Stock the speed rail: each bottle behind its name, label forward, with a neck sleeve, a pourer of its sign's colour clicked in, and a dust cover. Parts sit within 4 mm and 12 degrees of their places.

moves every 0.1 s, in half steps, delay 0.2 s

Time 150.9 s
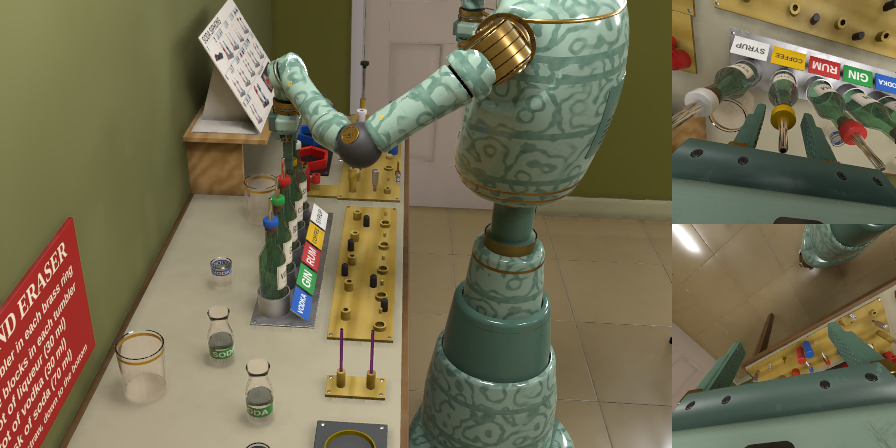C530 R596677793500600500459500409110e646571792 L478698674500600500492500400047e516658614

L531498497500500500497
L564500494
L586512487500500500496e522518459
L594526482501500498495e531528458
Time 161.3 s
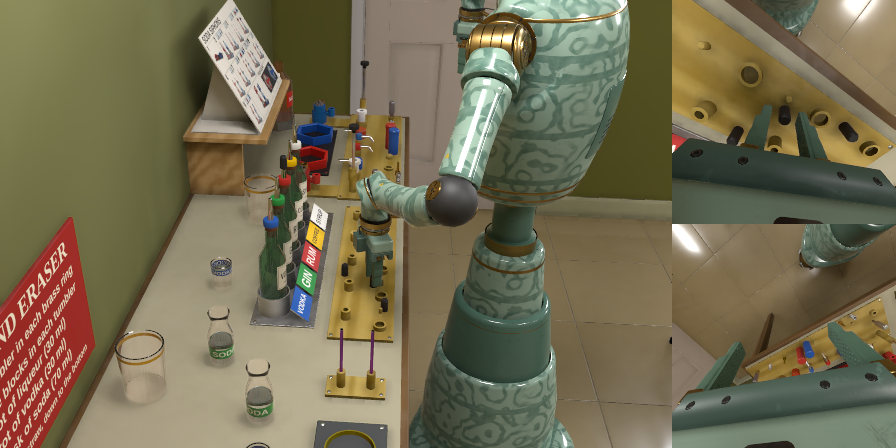C530 R596677793500600500459500409110e646570792 L526745624501600500527500404033e555662563

hold
hold
L500498500500500500494
hold
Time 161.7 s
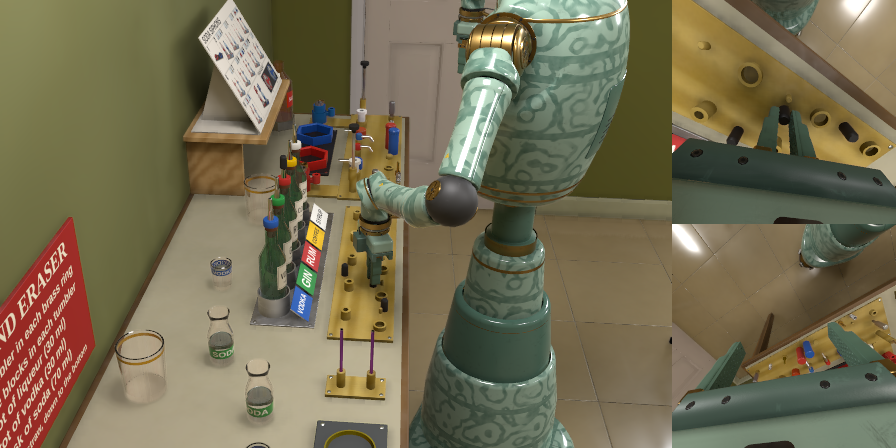C530 R596677793500600500459500409110e646570792 L525745624501600500527500404015e555662563

hold
hold
L500468500499504502500
L496436499499506502500
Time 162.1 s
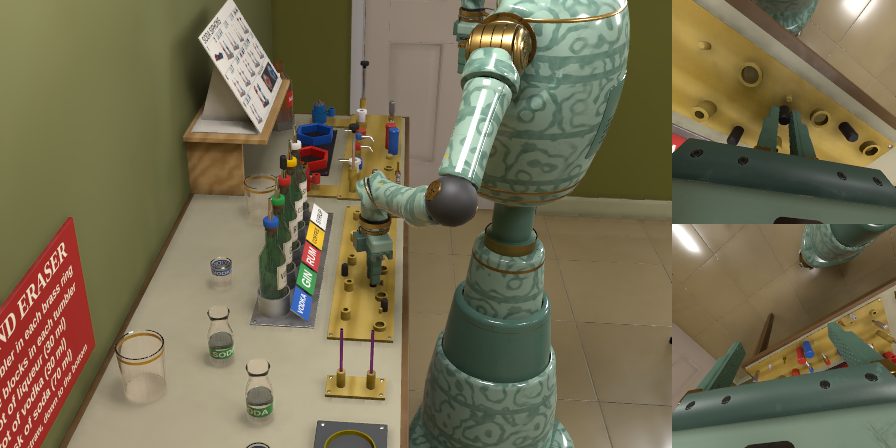C530 R596677793500600500459500409110e646570792 L525745624501600500527500404015e555662563

L486416492500510500500
L473406486501512498500
L458404480501512498500
L449410477499510497500
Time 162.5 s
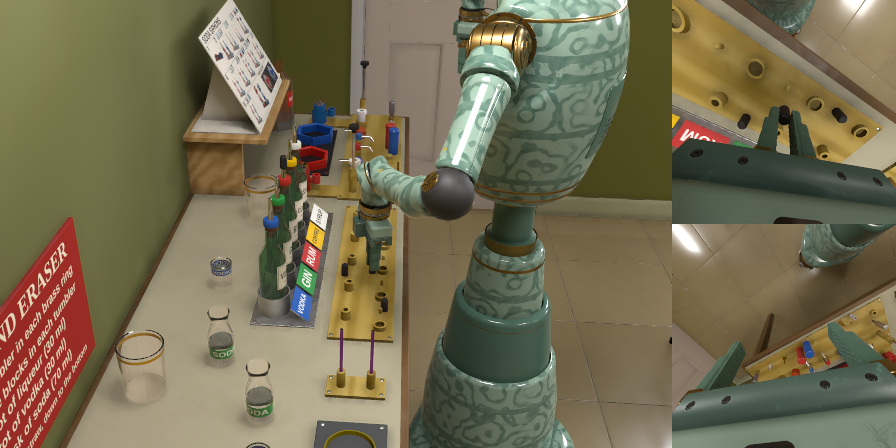C530 R596677793500600500459500409110e646570792 L524733623500600500522500403015e551656560

L442414472498510499500
L438416470500512500500
L437420470500512500500
L435422469500510500500
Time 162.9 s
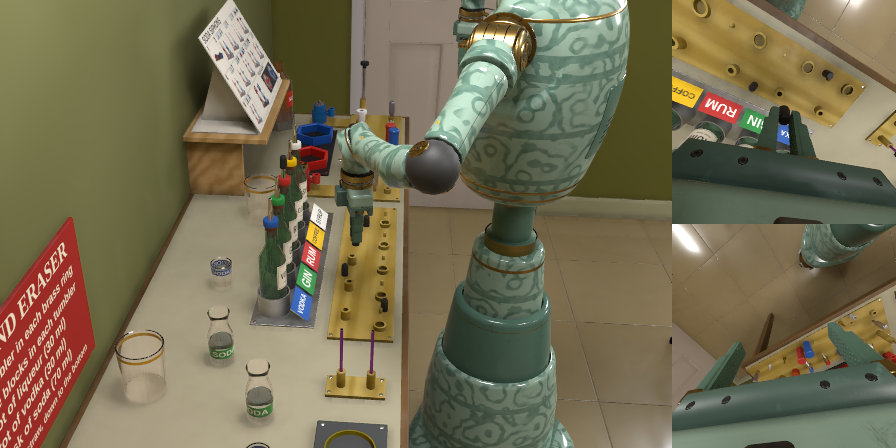C530 R596677793500600500459500409110e646570792 L513713618500600500514500401015e543640555

L433420468500510500500
L437420470500510500500
L435422469500510500500
L432426470500510500500
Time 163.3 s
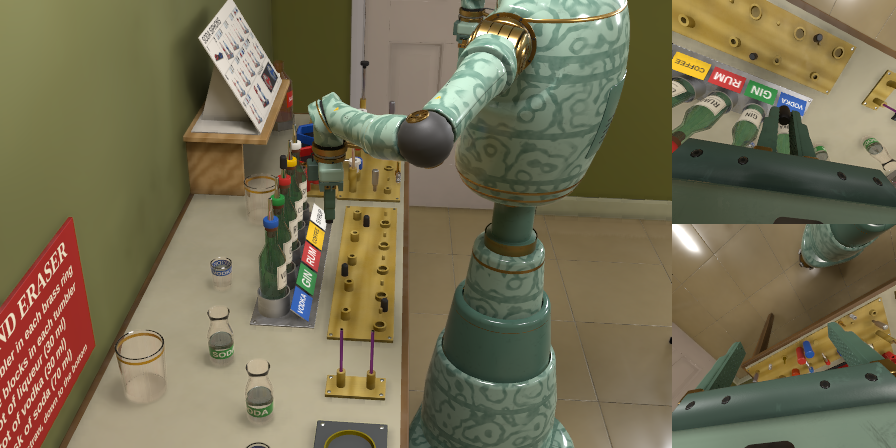C530 R596677793500600500459500409110e646570792 L499695611500600500506500400015e539627553

L425432472498512499500
L421440477498512499500
L426462487499510502500
L440484495499506502500
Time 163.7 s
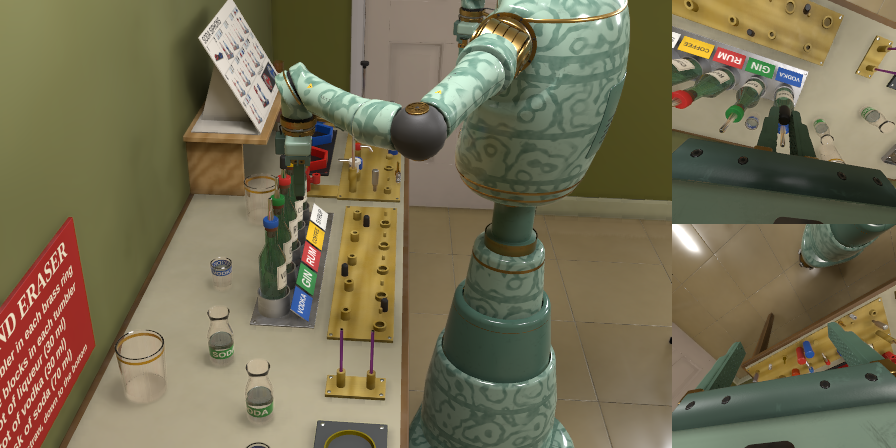C530 R596677793500600500459500409110e646570792 L486681605500600501499501400015e536627555

L467496498
hold
L500502500
hold
